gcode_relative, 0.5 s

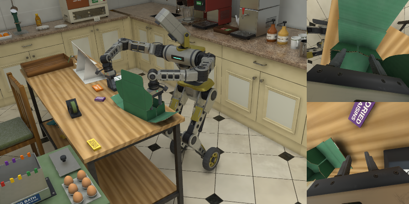R 481 -313 884, 2 23 -97, -29 -93 -23, 40. L 517 144 885, 0 0 -100, 100 -5 0, 70. Base. Camera 1684 1322 1781, -62 -63 -46, -68 73 -8

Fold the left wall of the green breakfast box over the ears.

T1 G91 G1 X0.4 Y1.9 Z-29.7 A-0.1 B-0.6 C2.5 S79.5
T2 G91 G1 X0.0 Y0.0 Z0.0 A0.0 B0.0 C0.0 S68.8
